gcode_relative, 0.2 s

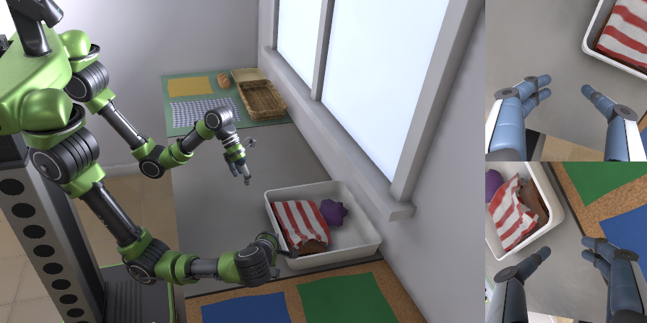R 590 -388 101, 34 32 -88, -37 -82 -44, 46, tips 0 -32 145, 12 31 146, -12 31 146. L 568 -49 154, 20 6 -98, 29 -96 0, 45, tips 0 32 145, 12 -31 147, -12 -30 147. Base. Camera 346 -1033 975, 18 78 -60, 97 -23 -1

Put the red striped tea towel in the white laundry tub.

T1 G91 G1 X3.4 Y-14.6 Z-7.8 A3.2 B0.3 C0.2 S46.1
